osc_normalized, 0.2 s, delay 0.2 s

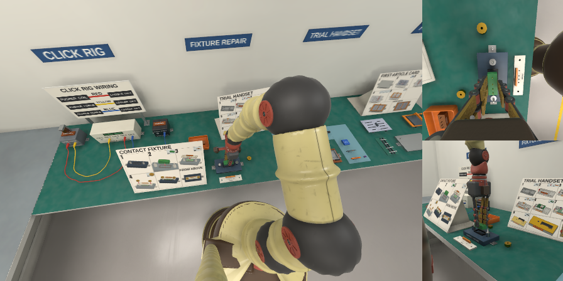R 412 152 75, -1 -1 -100, -95 -30 1, 23. Base. Camera 43 204 939, 49 7 -87, 15 -99 0

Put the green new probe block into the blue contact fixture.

[-0.007, 0.000, -0.005, 0.000, 0.000, 0.000, 0.74, 0.000, 0.000, 0.000]
